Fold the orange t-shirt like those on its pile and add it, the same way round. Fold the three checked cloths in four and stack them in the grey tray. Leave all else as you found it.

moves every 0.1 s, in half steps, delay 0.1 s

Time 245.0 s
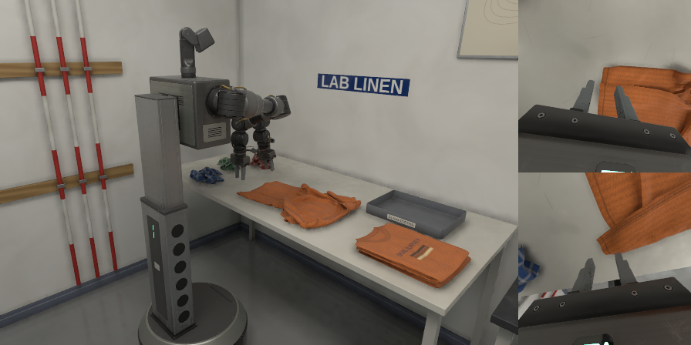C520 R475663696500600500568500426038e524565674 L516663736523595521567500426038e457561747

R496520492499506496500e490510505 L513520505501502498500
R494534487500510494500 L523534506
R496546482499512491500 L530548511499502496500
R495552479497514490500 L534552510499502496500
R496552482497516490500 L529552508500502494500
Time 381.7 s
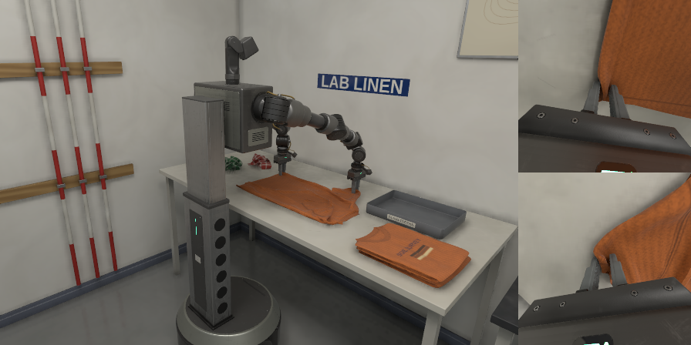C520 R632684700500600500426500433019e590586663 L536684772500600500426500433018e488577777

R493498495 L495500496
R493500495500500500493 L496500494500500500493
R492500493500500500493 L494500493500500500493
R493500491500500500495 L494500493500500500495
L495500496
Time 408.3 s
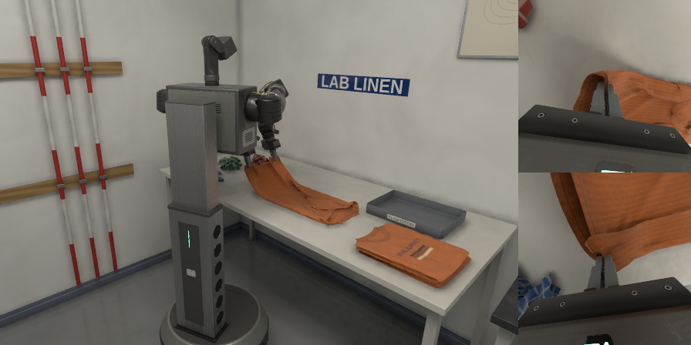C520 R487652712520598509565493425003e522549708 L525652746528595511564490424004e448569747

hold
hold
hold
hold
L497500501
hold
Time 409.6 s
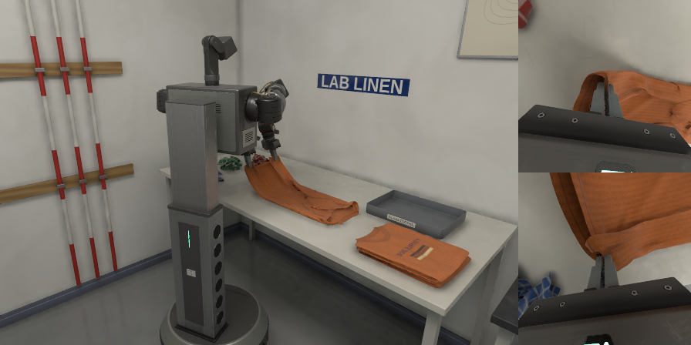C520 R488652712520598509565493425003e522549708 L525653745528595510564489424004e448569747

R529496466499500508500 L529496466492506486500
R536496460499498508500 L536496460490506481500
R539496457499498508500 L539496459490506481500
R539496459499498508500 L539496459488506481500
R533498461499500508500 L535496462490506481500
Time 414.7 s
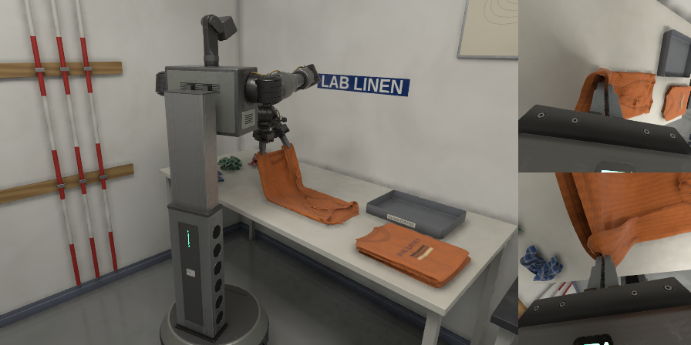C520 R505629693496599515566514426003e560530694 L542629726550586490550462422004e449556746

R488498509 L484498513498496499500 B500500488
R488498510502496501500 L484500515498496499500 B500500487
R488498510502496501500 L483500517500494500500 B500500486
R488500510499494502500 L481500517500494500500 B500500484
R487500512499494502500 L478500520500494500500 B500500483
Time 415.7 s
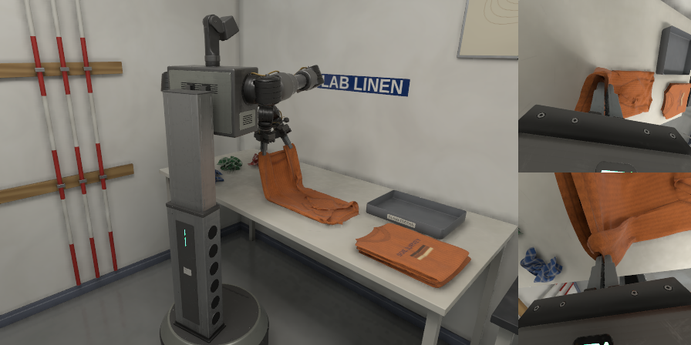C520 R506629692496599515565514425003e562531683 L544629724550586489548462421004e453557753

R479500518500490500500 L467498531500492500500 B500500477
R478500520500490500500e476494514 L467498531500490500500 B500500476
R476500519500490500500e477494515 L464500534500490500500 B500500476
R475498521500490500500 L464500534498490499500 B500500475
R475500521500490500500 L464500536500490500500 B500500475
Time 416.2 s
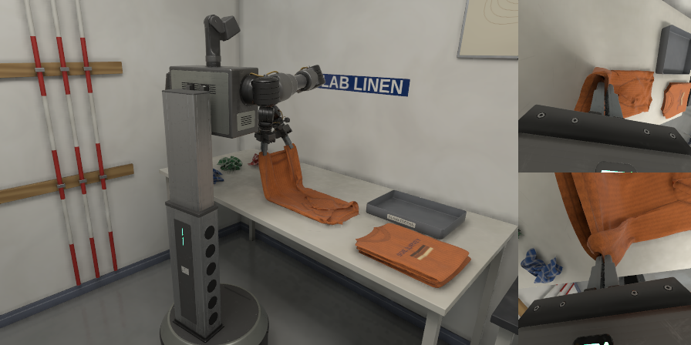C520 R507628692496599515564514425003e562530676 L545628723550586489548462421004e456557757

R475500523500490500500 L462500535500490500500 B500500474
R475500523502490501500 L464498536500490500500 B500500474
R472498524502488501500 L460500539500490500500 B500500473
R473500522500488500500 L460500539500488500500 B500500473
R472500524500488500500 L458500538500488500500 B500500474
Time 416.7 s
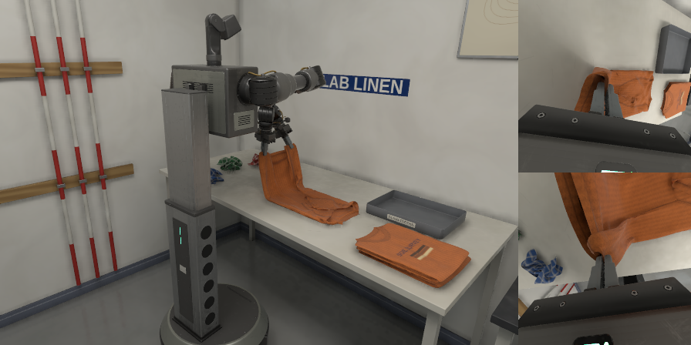C520 R507628691496599516564515424003e562531669 L545628723550586488547462421004e459557762

R472500524499488502500 L458500538500488500500 B500500474
R472498524502488501500 L458502540500490500500 B500500474
R473498522500488500500 L460500539500490500500 B500500474
R473500522500490500500 L460500539500488500500 B500500474
R472500524500490500500 L461500537500488500500 B500500474
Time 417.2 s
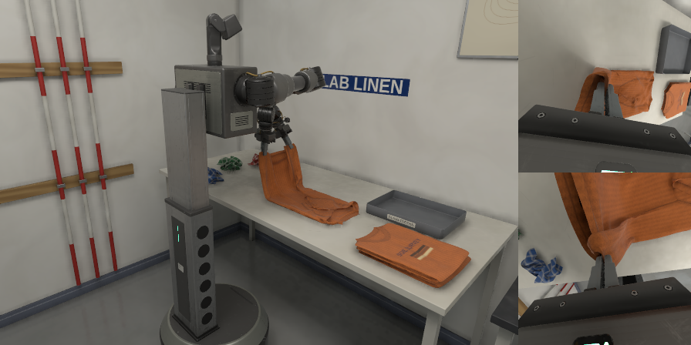C520 R507628691496599516564514425003e560531664 L545629723550586488547462421004e461557766

R474500525502490501500 L461500537500488500500 B500500475
R474498525500488500500 L461498537498490499500 B500500476
R475500523500488500500 L461498537498490499500 B500500477
R473500522500488500500 L463500538500490500500 B500500477
R473500520502490501500 L464500536500490500500e463492520 B500500478
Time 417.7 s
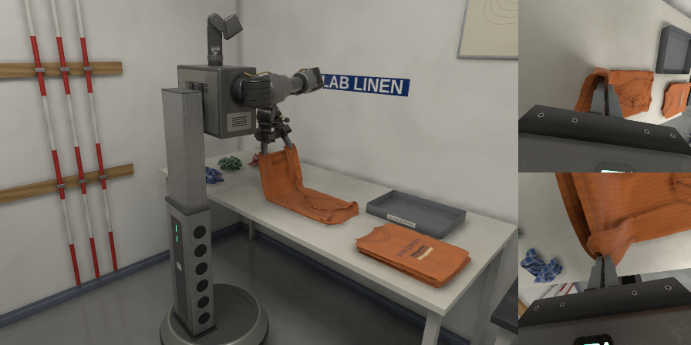C520 R506629692496599515565514425003e557532657 L545628724550586488548461421004e463557771

R476498519502490501500e477494517 L467500533500490500500 B500500479
R478498520500490500500 L467498533500490500500 B500500480
R478498520500490500500 L467500531500490500500 B500500481
R479500518499492502500 L466500530500492500500 B500500482
R479500516499492502500 L468500529500492500500 B500500483
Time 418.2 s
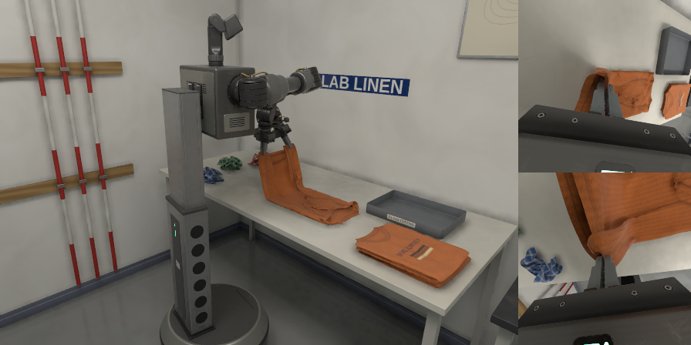C520 R506628692496599516565514426003e554532653 L544629724550586489549461422004e465556774

R481500517500492500500 L471500528500492500500 B500500484
R482500515500492500500 L475500523500492500500 B500500486
R482500515502494501500 L475500523500494500500 B500500486
R484500513502494501500 L477498521500494500500 B500500488
R485500512500494500500 L480500520500494500500 B500500489
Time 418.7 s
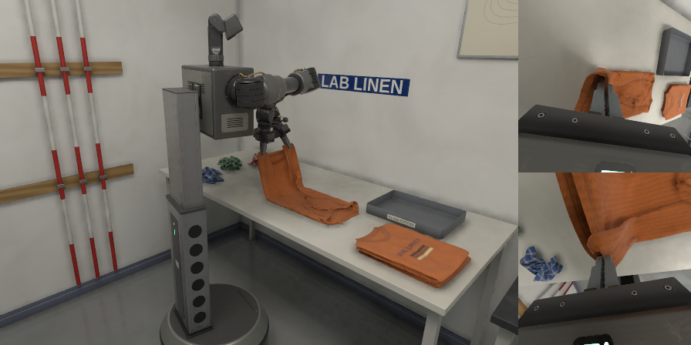C520 R505629693496599515566514426003e553532651 L543628725550586489549462422004e466556776

R488498510500494500500 L481500517501494498500 B500500491
R488498510500496500500 L483500517 B500500493
R490498509500496500500 L484500513500496500500 B500500494
R491500507500496500500 L487498512 B500500495
R493500506 L488500509500496500500
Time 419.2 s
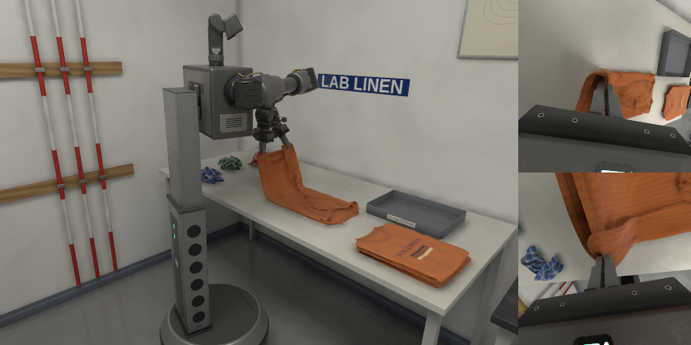C520 R504628694495599515567514427003e550532650 L542629727550586490550462422004e465556778

R494500504500498500500 L493500508
R495500502500498500500 L493500506
R495500502 L494498504
L495498502
hold
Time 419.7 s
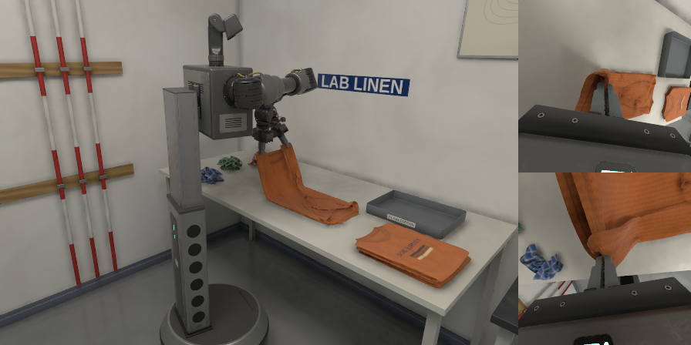C520 R503629695495599515568514428003e549532651 L540628728550586491551462423004e463556779

L500500500500498500500
hold
hold
R504496495 L504496495
R508492490 L508492490499500502500
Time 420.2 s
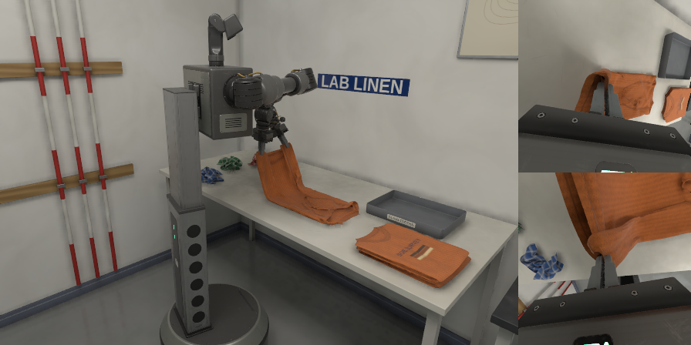C520 R503629695495599515568514428003e550532651 L540629728550586491552462423004e464556779

R518484481 L518484479499500504500
R528478470 L529478468498500506500
R536472460 L539472457498500506500
R542472454500502500500 L545470453497500508500
R544472450 L546472449497500508500
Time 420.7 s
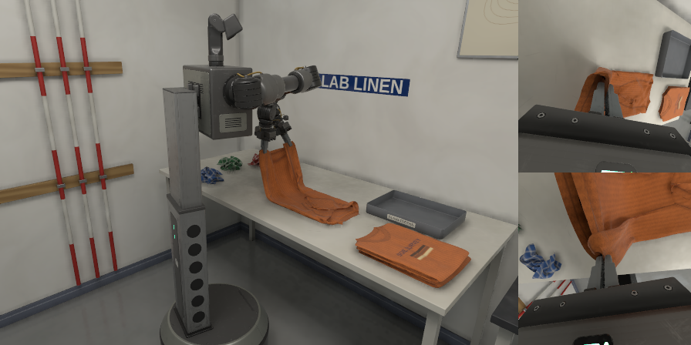C520 R509624689496599515567514428003e556528644 L546624722547588490553463424004e475552774

R544476450 L545476448495500507500
R546482451 L545482448495502507500
R546488451 L546486449495500507500
R546494449502500501500 L546492449498500506500
R547498447e542490439 L547496447497500503500
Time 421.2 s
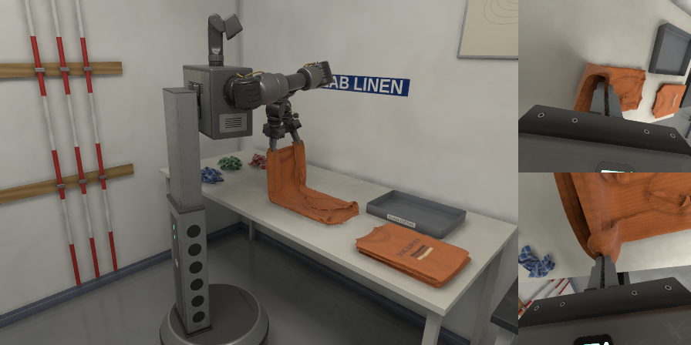C520 R518620678496599515567514427003e565525634 L555620711542590487555463425004e488549766

R548500445504500501500 L547500447497500503500
R547500447506500502500 L547500447497500503500e553492449
R549500448506500502500 L547498447497500503500
R548500445506500502500 L548498445497500503500
R548500445506500502500 L548500445495500502500
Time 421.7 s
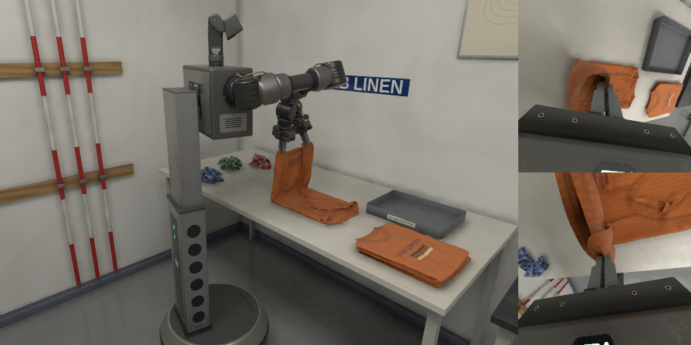C520 R530619664495598519567518428003e577524613 L567619697539591485556464426004e502548752

R547500447506500502500 L547500447497500503500
R546502449506498502500 L546502449497500503500
R544506450506498502500 L544504450499500504500
R544514450506500502500 L544512450
R544522450506500500500 L544520450501500503500
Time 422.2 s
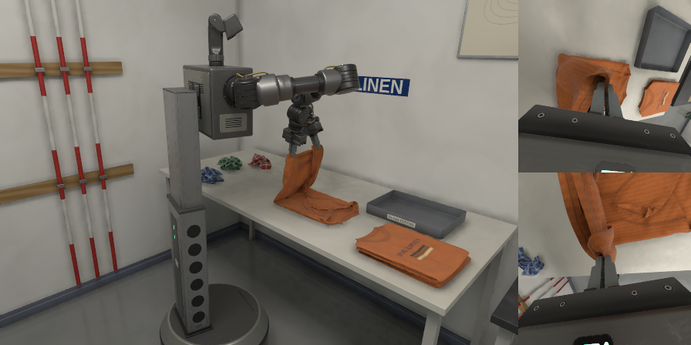C520 R540620653493597523567522429003e582527596 L577620686536592483557464427004e510548741

R544528450506500500500e512528409 L544530450
R543534452506498502500e508528409 L543534452499498504500
R539534457506500502500e504532420 L537534456499498504500
R533530463 L533528463
R522522474504500499500 L522522474
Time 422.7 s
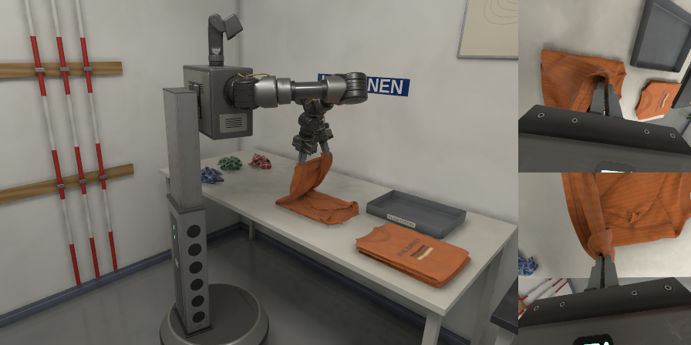C520 R550627641492596528567526430003e585533575 L587627674533593483559465427004e518551724

R514514484 L514514486500500500500
L506506496
R502502501
L498500499
R500500500
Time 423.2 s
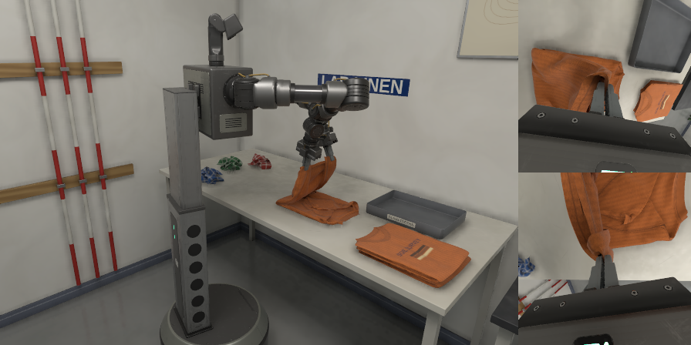C520 R554630637492595530567527431003e584537567 L591630671533593483559466427004e520552717

hold
hold
hold
R498498499 L500500500
hold
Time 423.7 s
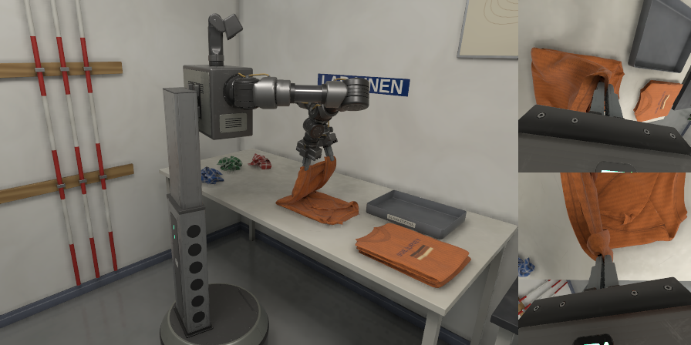C520 R554630637492595529567527431003e584537567 L591630671533593483559466427004e520552717

hold
L501498498
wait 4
R499500502 L499500502
L499500504 B500500499
R499500502 B500500497
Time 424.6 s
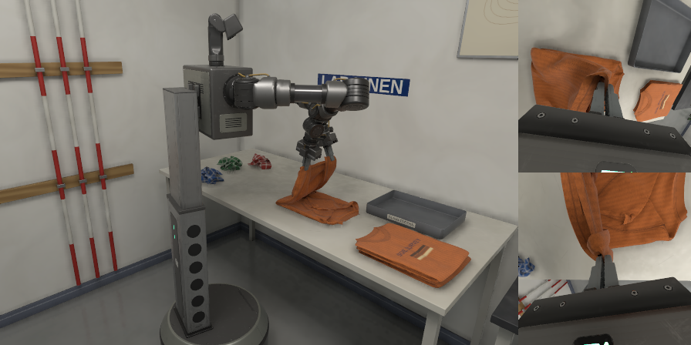C520 R554630637492595529567527431003e584537567 L591630670533593483559466427004e520552717

R499498504 L499500504500498500500 B500500495
R499498504500498500500 L499500504 B500500493
R500500506 L497500508 B500500492
R499500508502496501500 L496500511500498500500 B500500490
R498500512 L494498517 B500500489
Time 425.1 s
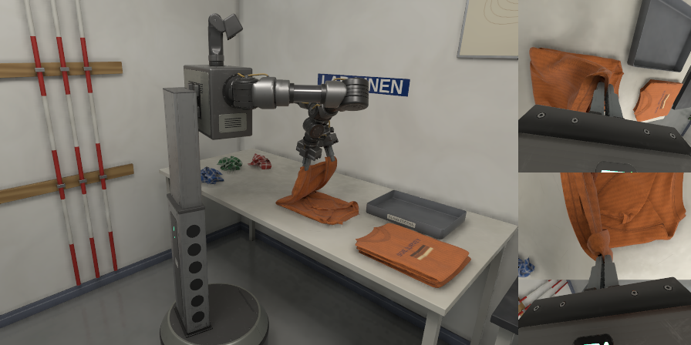C520 R554630636493595529566527430003e583537566 L591630669533593483558466426004e521552717

R497498514500496500500 L492498521500496500500 B500500487
R498500518499496502500 L492498523500496500500 B500500486
R497500520500494500500 L491500524500494500500 B500500485
R496500522500494500500 L492500529500494500500 B500500484
R498498523500494500500 L490500533500494500500 B500500482
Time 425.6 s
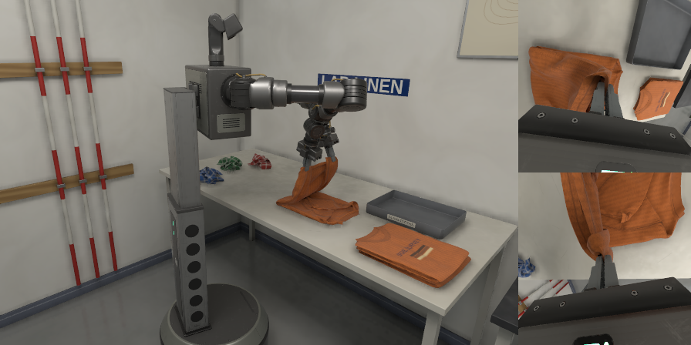C520 R554630635492595530565528429003e581537563 L592630667532593482557466425004e524552718

R497498525500494500500 L490500534500494500500 B500500481
R497500526500492500500 L488500538499492502500 B500500480
R495500530500492500500 L487500540499492502500 B500500479
R497500533500492500500 L486500544500492500500 B500500477
R496500535500492500500 L486500544500492500500 B500500477
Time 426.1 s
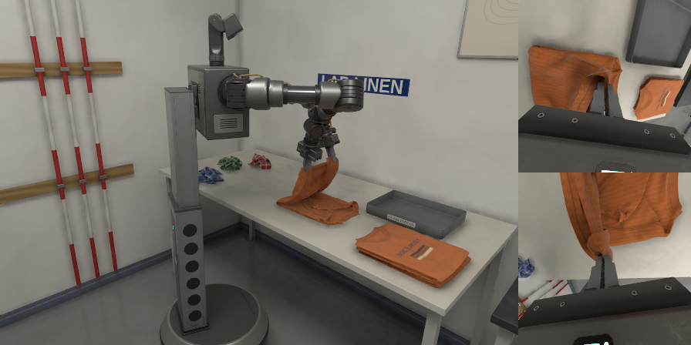C520 R554630633493595530564527428003e576537560 L592630665531593482556466425004e529553720

R496500535500490500500 L487500546500490500500 B500500477
R495500537502490501500e503494539 L486498550500490500500 B500500476
R497498537502490501500e503496539 L483500551500490500500 B500500475
R496498539500490500500 L483498551500490500500 B500500475
R496498539500490500500 L483500553500490500500 B500500474
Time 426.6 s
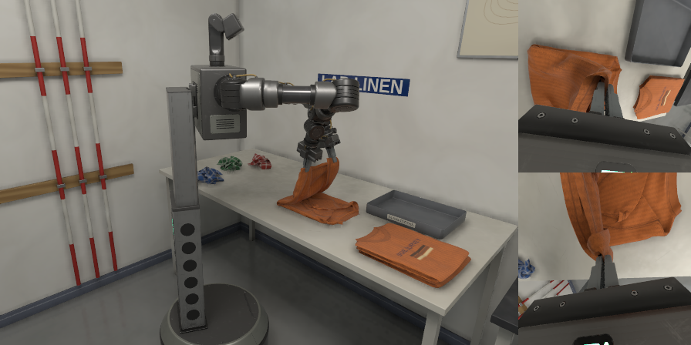C520 R554630633493595530564527428003e573537558 L593630664532593482556466424004e533554723

R496500541500490500500 L485500554500490500500 B500500474
R496500541500490500500 L484500556500488500500 B500500473
R495500543500488500500 L484500556500488500500 B500500474
R495500543500488500500 L483500558500488500500e479498552 B500500474
R495500543500488500500 L482500560500490500500e479496552 B500500474
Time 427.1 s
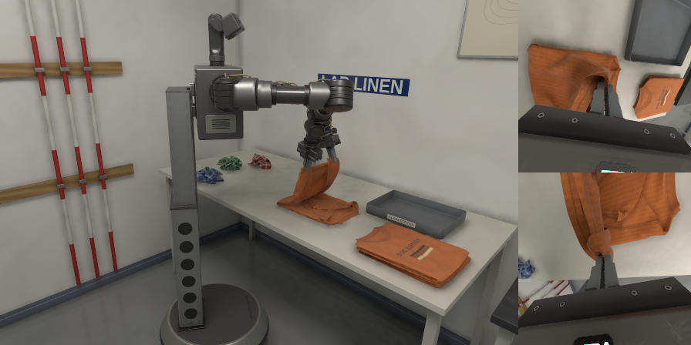C520 R554630632493595530563527428003e567537556 L593630663532593482556466424004e538554726

R495498543500490500500 L483500558500490500500e480494550 B500500474
R495498543503490499500 L484500556500490500500 B500500474
R495498543502490501500 L484500556500488500500 B500500474
R496500539500490500500 L484500556500488500500 B500500475
R496500541500488500500 L484500556500488500500 B500500476
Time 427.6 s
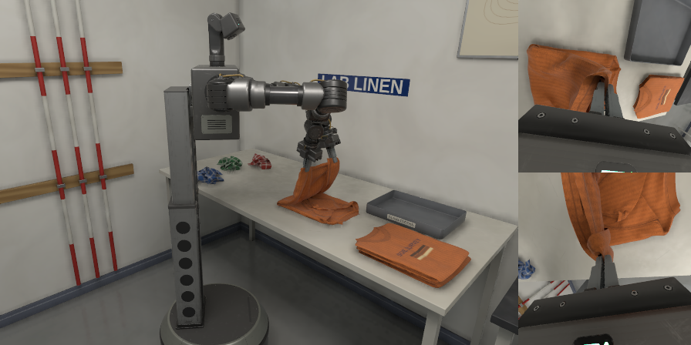C520 R554630632493595530563528427003e560538555 L593630663532593482555466424004e544554729

R496500541500488500500 L484500556500490500500 B500500477
R496500541500490500500 L482500555499490502500 B500500477
R496500539500490500500 L483500551499490502500 B500500479
R497500537500490500500 L487500548500490500500 B500500479
R496498535500490500500e503494537 L487498546500492500500 B500500480
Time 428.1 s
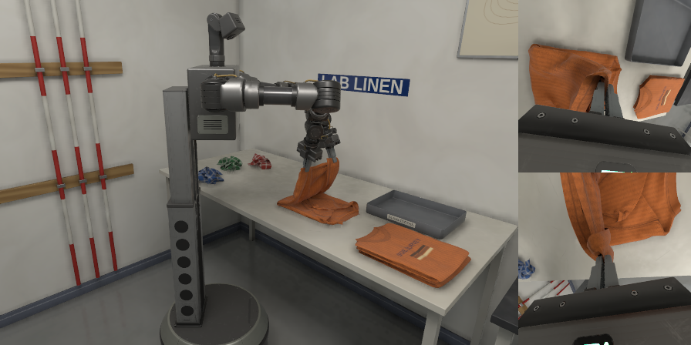C520 R554630633493595530564527428003e556538556 L592630664531593482556467424004e546554731

R497498533501492498500e502492535 L487498546500492500500 B500500481
R497498533500492500500 L486498544500492500500 B500500483
R497500531500492500500 L487500542500492500500 B500500484
R495500530500492500500 L487500540500492500500 B500500485
R497500526500492500500 L489500536500492500500 B500500487
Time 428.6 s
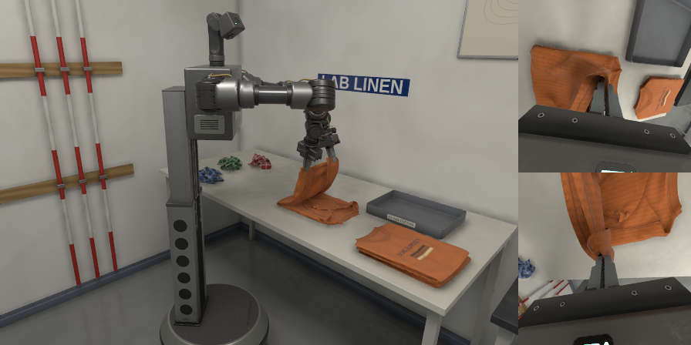C520 R554630634493595529564527428003e551537558 L592630665532593482556467424004e549554734

R497500525502494501500 L490500533500492500500 B500500488
R498500523502494501500 L491500531500494500500 B500500490
R497500520 L492500527500496500500 B500500491
R498498518500494500500 L492500523500496500500 B500500493
R499500515 L492500521500496500500 B500500494
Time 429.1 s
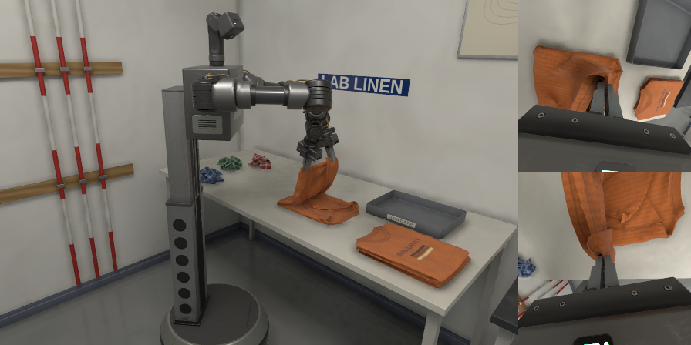C520 R554630635492595530565528429003e550538559 L592630667532593483557466425004e550553735

R500500513500496500500 L494500517500496500500 B500500496
R497500509 L496500516
R497498509500496500500 L495500513500496500500
R495498509 L491500512 B502500500
R491500507 L488500509 B504500500
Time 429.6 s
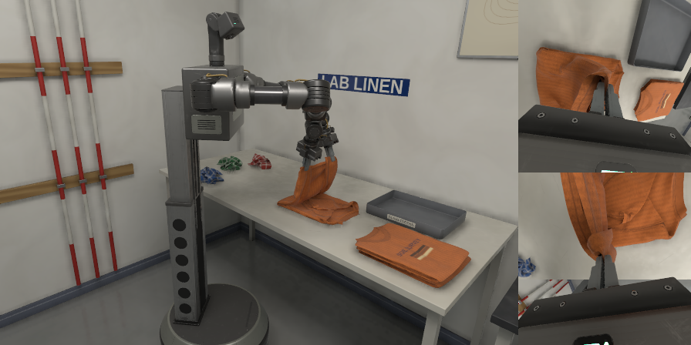C520 R553630636492595530566528430003e549538560 L591630669532593483558467426004e549553737

R487500506 L485500507 B506500500
R484502503 L482500504 B508500500
R478500503 L478500503 B511500500
R473500503 L474500501 B513500500
R471498502 L471500502 B515500500
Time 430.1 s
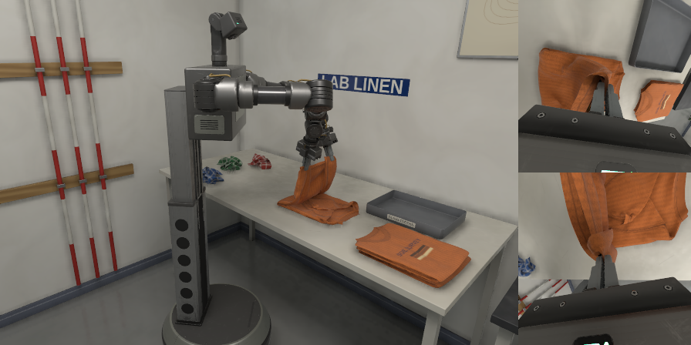C520 R553630637492595530567527431003e552538561 L591630670532593483559466426004e551554739

R467500503 L469500504 B515500500
R465500502 L467500503 B516500500
R463500503 L464500504e494496511 B517500500
R464498504 L464498504e495494509 B517500500
R466500505 L467500503e495498509 B516500500
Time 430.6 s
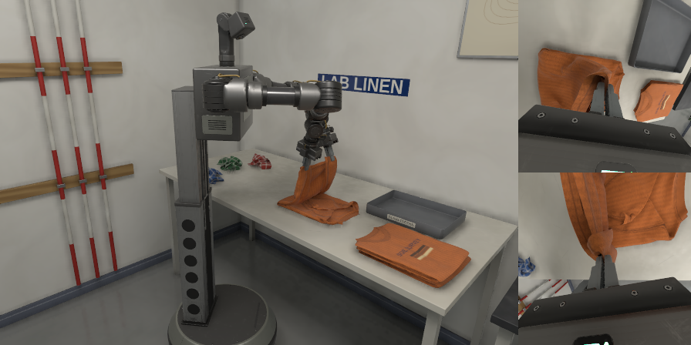C520 R554630637492595530567527431003e560539560 L591630670532593483559467427004e558554740

R467500503 L467500503e495500507 B515500500
R469500504 L469500504 B514500500
R471498502 L471498502 B512500500
R476500502 L476498502 B511500500
R480500501 L480500501 B509500500
